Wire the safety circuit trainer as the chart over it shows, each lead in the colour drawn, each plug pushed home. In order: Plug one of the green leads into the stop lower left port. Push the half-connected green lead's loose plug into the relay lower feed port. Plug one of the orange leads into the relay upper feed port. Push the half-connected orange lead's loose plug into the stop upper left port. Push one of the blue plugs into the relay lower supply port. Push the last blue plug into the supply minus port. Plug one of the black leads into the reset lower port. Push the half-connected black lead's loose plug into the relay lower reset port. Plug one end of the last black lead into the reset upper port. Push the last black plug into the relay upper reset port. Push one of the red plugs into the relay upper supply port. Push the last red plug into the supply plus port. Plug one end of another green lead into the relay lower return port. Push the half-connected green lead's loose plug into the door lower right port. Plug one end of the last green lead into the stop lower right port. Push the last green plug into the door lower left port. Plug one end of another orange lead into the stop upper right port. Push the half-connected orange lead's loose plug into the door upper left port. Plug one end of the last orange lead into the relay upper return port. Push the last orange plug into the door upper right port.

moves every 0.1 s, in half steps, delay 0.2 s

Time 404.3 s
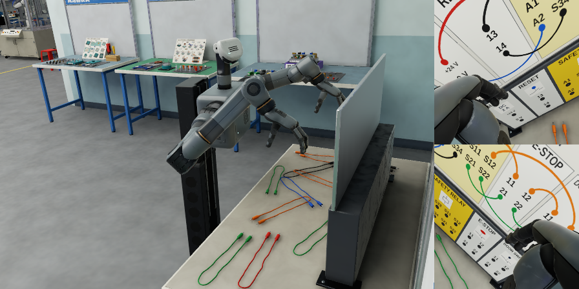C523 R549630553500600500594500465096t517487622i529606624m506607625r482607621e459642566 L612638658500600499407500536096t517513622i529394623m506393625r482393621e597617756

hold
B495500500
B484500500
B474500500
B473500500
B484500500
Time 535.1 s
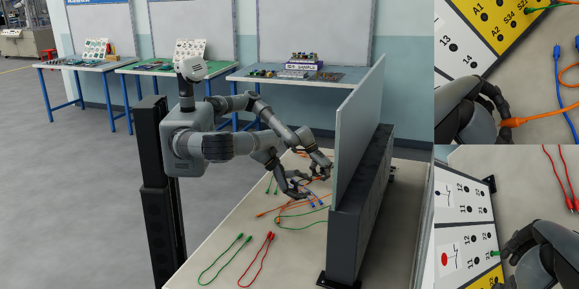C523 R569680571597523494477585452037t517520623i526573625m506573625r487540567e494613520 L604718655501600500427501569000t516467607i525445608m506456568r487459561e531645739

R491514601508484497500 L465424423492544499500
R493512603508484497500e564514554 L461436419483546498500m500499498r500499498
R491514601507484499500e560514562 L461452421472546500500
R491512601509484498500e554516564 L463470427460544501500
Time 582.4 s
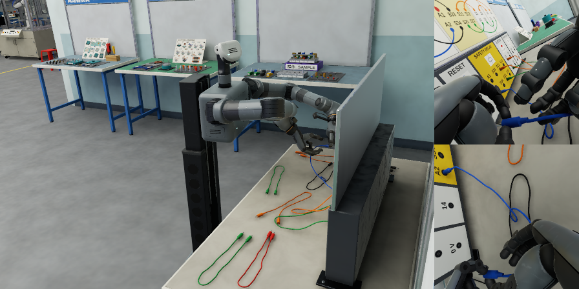C523 R609690688598518504485591460036t517520624i526573625m506573625r487540567e548621626 L623693686487593465501535594000t517466607i525444608m506455563r486457557e590654804

R498500494 L498498494
R498500494
hold
L500500500
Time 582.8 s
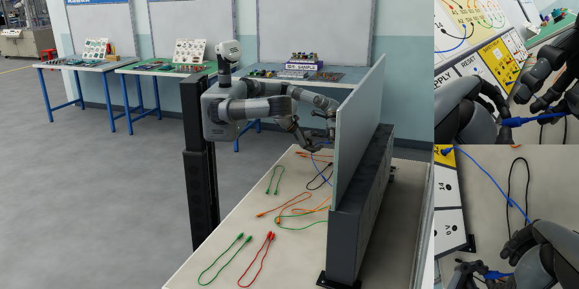C523 R611690695598518510487591459036t517520624i526573625m506573625r487540567e554621629 L625692694489593464495535593000t517466607i525444608m506455563r486457557e585654810

hold
hold
hold
hold
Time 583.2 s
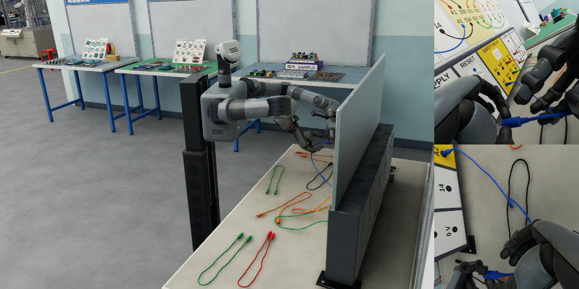C523 R611690694598518510487591460036t517520624i526573625m506573625r487540567e553621629 L625692693489593464496535593000t517466607i525444608m506455563r486457557e586654809

hold
R514504502499506496500t500504500i500497500m500496500 Lt503492497i499509495
R529510505498512494500t500506500i500495500m500494500
R536512507497514492500
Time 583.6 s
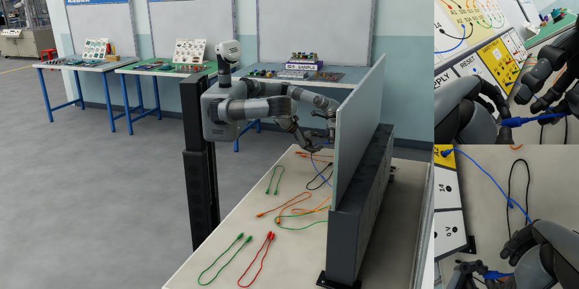C523 R611690694598518510487591460036t517520624i526573625m506573625r487540567e553621629 L625692693489593464496535593000t517466607i525444608m506455563r486457557e586654809

R535510505497512492500t500501500m500499500
R520506502498508494500t500504499i500498500m500497499r500500499
R504502499500504497500t500502500i500498500m500499500r500501500
Rt500503499m500497499r500500499
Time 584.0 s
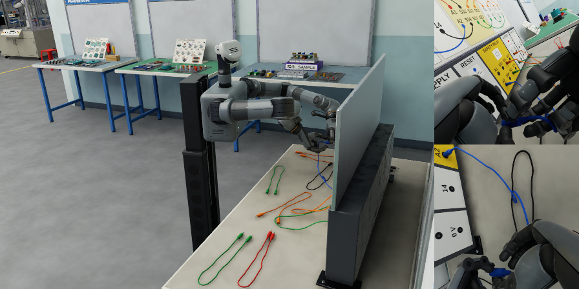C523 R617692695599514502488590459026t517526624i526569625m506567625r487540567e558624635 L625692693489593464496535593000t517466607i525444608m506455563r486457557e586654809

R500498500t500508498i500496499m500496499r500500498
Rt499500500i500499500m500499500r500500501
Rt500502501i500496500m500496501r500500501
R500500500t500495501
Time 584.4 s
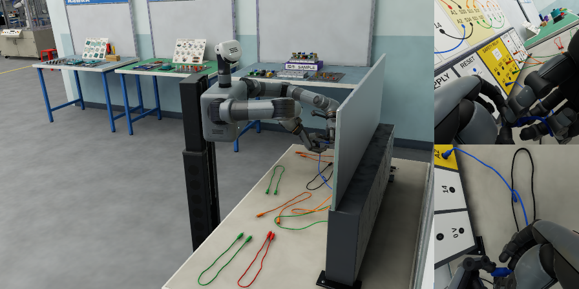C523 R618692695599512499489590459019t517530623i525566624m506564624r487540566e558625636 L625692693489593464496535593000t517466607i525444608m506455563r486457557e586654809

Ri500496500m500495500
Rt500497500i500496500m500494500
Ri500496500m500494500
Ri500495500m500494500
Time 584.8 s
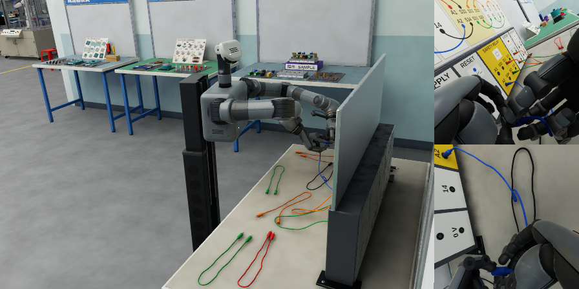C523 R619692695599512499489590459017t517528623i525562624m506560625r487540567e558625636 L625692693489593464496535593000t517467607i525444608m506455563r486457557e586654809

Ri500495500m500494499
Ri500497500m500494500
Ri500501500m500495500
Rt500504499i500497499m500499499
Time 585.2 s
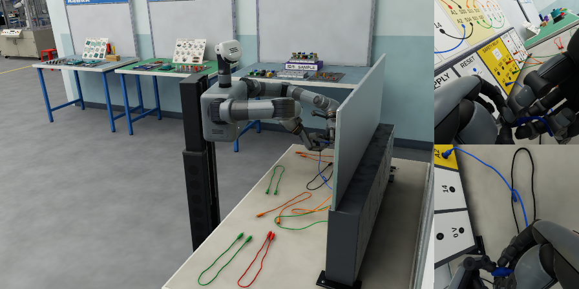C523 R619692695599512499489590459013t517527624i525558625m506554625r487540567e558625636 L625692693489593464496535593000t517467607i525444608m506455563r486457557e586654809

Rt501513498i499492498m500496497r500500498
Rt502523493i499487496m500491494r500500497
Rt503529489i499483493m500487492
Rt503526490m500488493r500500497
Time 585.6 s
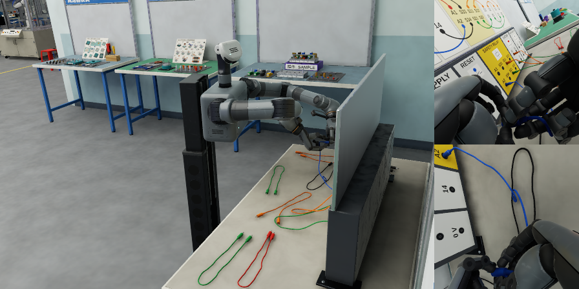C523 R619692695599512499489590459006t517531623i524556625m506550624r487540566e558625636 L625692693489593464496535593000t517467607i525444608m506455563r486457557e586654809

Rt503525490m500489494r500500497
Rt503526489i499482493m500489494
Rr500500497
Ri498481493m500489494
